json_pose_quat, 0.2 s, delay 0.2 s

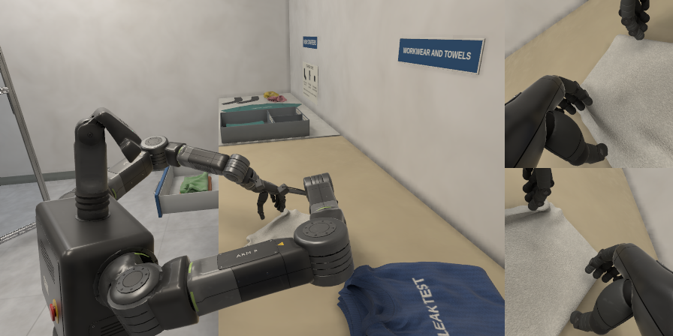R 656 -122 879, 5 3 -100, 85 53 5, 60, tips 15 10 124, 21 84 125, 4 84 125, -13 85 121, -27 87 109. L 615 50 877, 5 -1 -100, -99 14 -5, 60, tips 15 -9 124, 21 -84 125, 4 -84 125, -13 -85 122, -28 -87 109. Base. Camera -61 -716 1458, 57 73 -37, 77 -64 -6
{"right": {"position": [0.656, -0.122, 0.879], "rotation": [0.013, 0.485, 0.874, 0.024], "gripper": 0.060, "thumb": [0.015, 0.010, 0.124], "index": [0.021, 0.084, 0.125], "middle": [0.004, 0.084, 0.125], "ring": [-0.013, 0.085, 0.121], "little": [-0.027, 0.087, 0.109]}, "left": {"position": [0.615, 0.050, 0.877], "rotation": [0.017, -0.656, 0.754, -0.019], "gripper": 0.060, "thumb": [0.015, -0.009, 0.124], "index": [0.021, -0.084, 0.125], "middle": [0.004, -0.084, 0.125], "ring": [-0.013, -0.085, 0.122], "little": [-0.028, -0.087, 0.109]}, "base": [0.000, 0.000, 0.000]}

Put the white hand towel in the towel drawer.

{"right": {"position": [0.658, -0.121, 0.841]}, "left": {"position": [0.611, 0.049, 0.839], "index": [0.021, -0.085, 0.125], "little": [-0.027, -0.086, 0.109]}}
